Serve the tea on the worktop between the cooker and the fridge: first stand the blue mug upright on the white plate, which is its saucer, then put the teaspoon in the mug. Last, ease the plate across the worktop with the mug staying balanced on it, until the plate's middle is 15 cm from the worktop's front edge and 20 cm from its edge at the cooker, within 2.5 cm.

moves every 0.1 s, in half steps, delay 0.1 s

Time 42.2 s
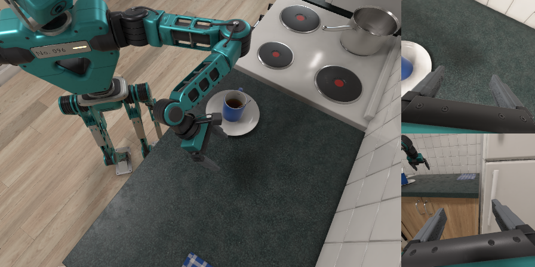C564 R338669283590512458460487409094e284681377 L514665310562576483473500404094e523621379

hold
hold
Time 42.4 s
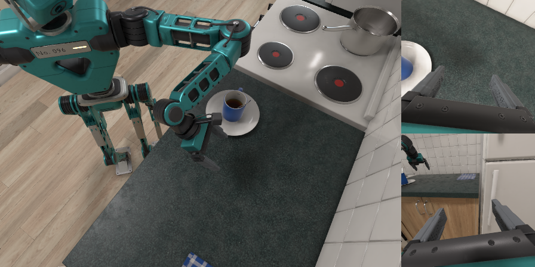C564 R338669283590512458460487409094e284681377 L514665310562576483473500404094e523621379

done
